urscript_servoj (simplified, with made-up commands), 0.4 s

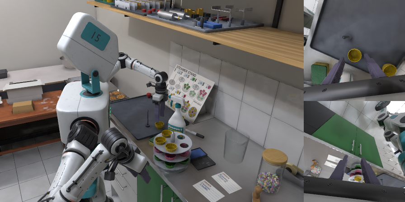R joints 135 114 -88 131 120 -105 -17, 263 -369 212, 34 37 -86, -73 68 0, 44. L joints 121 56 -122 108 105 -80 13, 434 290 82, -1 0 -100, 54 84 -1, 65. Torso joints 386. Base. Camera 196 -1117 878, 12 89 -43, 99 -12 2
right: servoj([2.3510, 1.9901, -1.5389, 2.2864, 2.0886, -1.8368, -0.2946])
right: rq_move(168)
left: servoj([2.1134, 0.9833, -2.1262, 1.8840, 1.8323, -1.4020, 0.2294])
left: rq_move(126)
set_torso([0.386])
set_base([0.000, 0.000, 0.0000])

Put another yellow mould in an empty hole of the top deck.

right: servoj([2.3505, 1.9888, -1.5397, 2.2863, 2.0882, -1.8360, -0.2940])
left: servoj([2.0745, 0.9812, -2.1355, 1.8867, 1.7976, -1.3642, 0.2356])
set_base([0.000, 0.000, -0.0001])
